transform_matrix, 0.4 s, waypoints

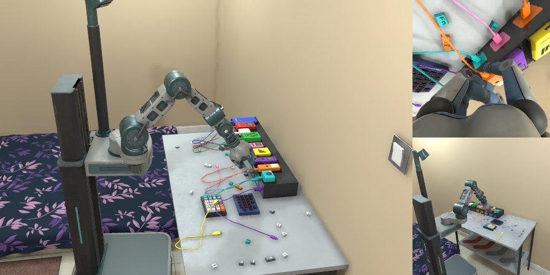R 638 -62 95, 53 6 -85, 84 9 53, 0, tips 0 21 128, 20 0 157, 0 -19 95, -19 0 158. Base. Camera 322 -1707 1115, 6 89 -46, 100 -6 2
matrix: -0.112 0.841 0.530 0.638 0.994 0.095 0.059 -0.062 -0.001 0.533 -0.846 0.095; gripper: 0.000; thumb: 0.000 0.021 0.128; index: 0.020 0.000 0.157; middle: 0.000 -0.019 0.095; ring: -0.019 0.000 0.158
base: 0.000 0.000 0.000

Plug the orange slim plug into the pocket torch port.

matrix: -0.112 0.841 0.530 0.633 0.994 0.095 0.059 -0.067 -0.001 0.533 -0.846 0.116; thumb: 0.000 0.027 0.122; index: 0.020 0.000 0.158; middle: 0.000 -0.023 0.098; ring: -0.020 0.000 0.158
